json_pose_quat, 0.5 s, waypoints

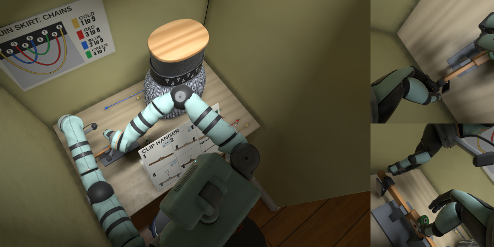R 569 22 851, 1 -2 -100, 100 -3 1, 38, tips 13 13 105, 17 64 105, 4 64 105. L 595 145 848, -72 18 -68, -70 -17 70, 2, tips 13 -32 105, 18 -46 105, 4 -47 105. Base. Camera 140 122 1890, 22 -35 -91, -72 -68 9
{"right": {"position": [0.569, 0.022, 0.851], "rotation": [0.009, 0.716, 0.698, -0.002], "gripper": 0.038, "thumb": [0.013, 0.013, 0.105], "index": [0.017, 0.064, 0.105], "middle": [0.004, 0.064, 0.105]}, "left": {"position": [0.595, 0.145, 0.848], "rotation": [0.191, 0.678, -0.615, -0.355], "gripper": 0.002, "thumb": [0.013, -0.032, 0.105], "index": [0.018, -0.046, 0.105], "middle": [0.004, -0.047, 0.105]}, "base": [0.000, 0.000, 0.000]}

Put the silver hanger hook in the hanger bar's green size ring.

{"right": {"position": [0.570, 0.022, 0.860], "rotation": [0.009, 0.716, 0.698, -0.003], "gripper": 0.040, "thumb": [0.013, 0.011, 0.105], "index": [0.017, 0.068, 0.106], "middle": [0.004, 0.061, 0.103]}, "left": {"middle": [0.004, -0.046, 0.105]}}
